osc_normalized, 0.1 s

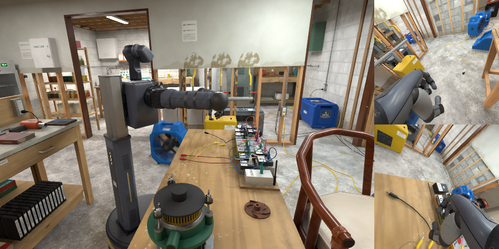R 455 -286 142, -1 -12 -99, 100 -10 0, 11, tips 18 28 107, 18 65 108, 6 43 74, -10 40 66, -21 39 60. L 540 332 172, -5 -27 -96, -99 17 0, 8, tips 18 -30 106, 18 -63 108, 6 -44 75, -10 -40 66, -21 -39 60. Base. Camera -570 -1161 532, 63 72 -30, 74 -67 -3

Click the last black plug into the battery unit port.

[0.039, 0.147, -0.100, 0.109, -0.004, 0.048, 0.76, 0.000, 0.000, 0.000, 0.000, 0.000, 0.000, 0.000, 0.000, 0.000, 0.000, 0.000, 0.000, 0.000, 0.000, 0.000, 0.000, 0.000, 0.000, 0.000, 0.000, 0.000, 0.83, 0.000, 0.000, 0.000, 0.000, 0.000, 0.000, 0.000, 0.000, 0.000, 0.000, 0.000, 0.000, 0.000, 0.000, 0.000, 0.000, 0.000, 0.000]
